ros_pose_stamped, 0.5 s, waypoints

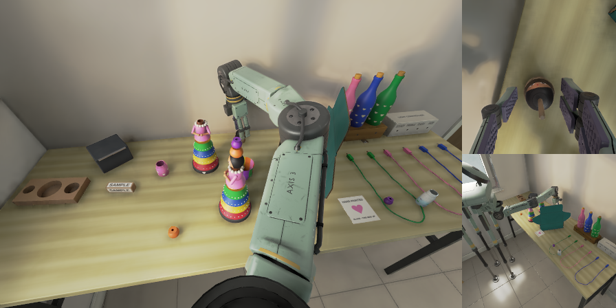R 882 139 55, 9 -16 -98, -78 -63 3, 58. Base. Camera 236 20 546, 70 17 -69, 24 -97 0
pose: {position: {x: 0.8820, y: 0.1386, z: 0.0551}, orientation: {x: 0.899, y: -0.428, z: 0.073, w: 0.052}}
gripper: {position: 0.0582}
base: {forward: 0.0000, left: 0.0000, turn_left: 0.000}

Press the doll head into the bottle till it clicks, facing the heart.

pose: {position: {x: 0.8820, y: 0.1387, z: 0.0501}, orientation: {x: 0.899, y: -0.428, z: 0.073, w: 0.052}}
gripper: {position: 0.0262}
